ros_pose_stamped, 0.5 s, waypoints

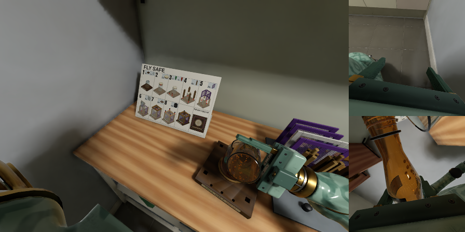R 388 -7 1069, -2 99 14, -53 11 -84, 58. L -97 336 468, -71 -1 -71, 12 98 -13, 110. Base. Head 28 42. Camera 150 39 1354, 66 35 -67, 47 -88 0
right_pose: {position: {x: 0.3881, y: -0.0067, z: 1.0689}, orientation: {x: -0.632, y: 0.174, z: 0.216, w: 0.724}}
right_gripper: {position: 0.0577}
left_pose: {position: {x: -0.0970, y: 0.3362, z: 0.4679}, orientation: {x: -0.080, y: -0.920, z: 0.037, w: 0.382}}
left_gripper: {position: 0.1100}
base: {forward: 0.0000, left: 0.0000, turn_left: 0.000}
head: {pan: 0.488, tilt: 0.733}

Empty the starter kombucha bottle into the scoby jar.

right_pose: {position: {x: 0.3652, y: -0.0016, z: 1.0358}, orientation: {x: -0.684, y: 0.053, z: 0.100, w: 0.720}}
right_gripper: {position: 0.0478}
left_pose: {position: {x: -0.0972, y: 0.3359, z: 0.4678}, orientation: {x: -0.079, y: -0.918, z: 0.035, w: 0.386}}
